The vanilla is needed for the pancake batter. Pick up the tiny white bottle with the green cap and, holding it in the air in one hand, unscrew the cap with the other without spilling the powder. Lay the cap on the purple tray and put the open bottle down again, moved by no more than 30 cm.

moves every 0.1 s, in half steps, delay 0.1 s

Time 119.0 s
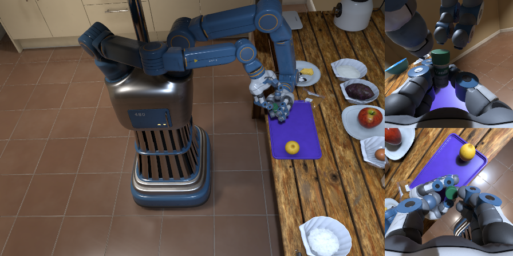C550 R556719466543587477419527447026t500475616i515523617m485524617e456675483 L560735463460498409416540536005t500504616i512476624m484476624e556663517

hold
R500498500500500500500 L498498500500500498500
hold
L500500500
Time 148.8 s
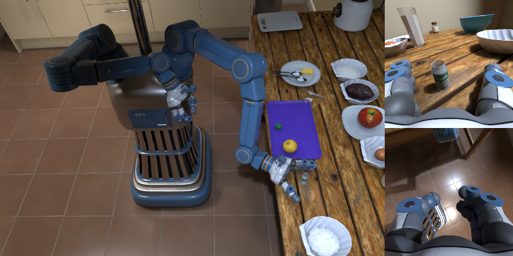C550 R480719454540585466452488413028t500474616i515524617m485525618e384662453 L574750397583508444444505417114t500572616i515429617m483426613e534679469

L468444522m501502503
L462442529m501504504
L456442531m501504503
L452442532
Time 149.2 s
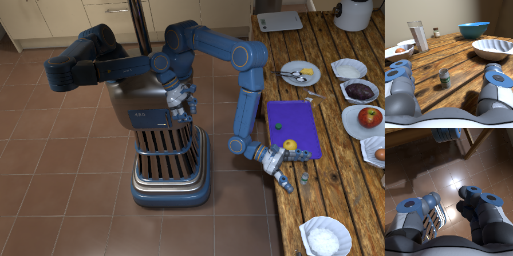C550 R480719454540585466452488413028t500474616i515524617m485525618e384662453 L567738403583507444444504417114t500572616i515429617m484427616e533666471

L454448529
L462460527
L475474518
L491488509
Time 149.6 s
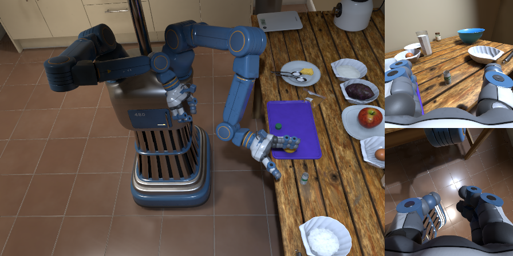C550 R480719454540585466452488413028t500474616i515524617m485525618e384662453 L558729408583507444444504417114t500572616i515429617m485429617e532658473

hold
hold
hold
hold
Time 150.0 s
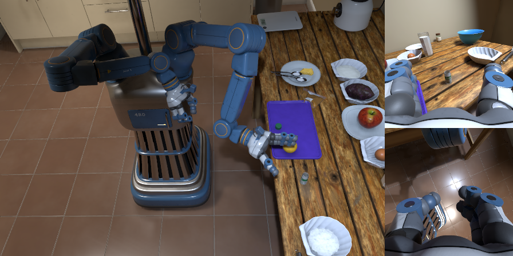C550 R480719454540585466452488413028t500474616i515524617m485525618e384662453 L557728409583507444444504417114t500572616i515429617m485429617e532657474

hold
hold
hold
hold
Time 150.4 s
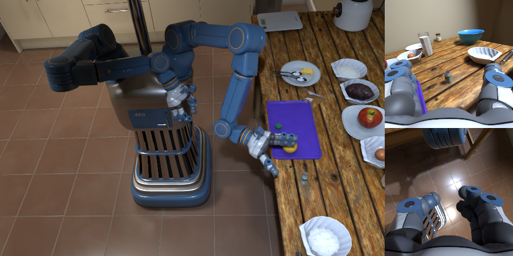C550 R480719454540585466452488413028t500474616i515524617m485525618e384662453 L557728409583507444444504417114t500572616i515429617m485429617e532657474

hold
hold
hold
hold
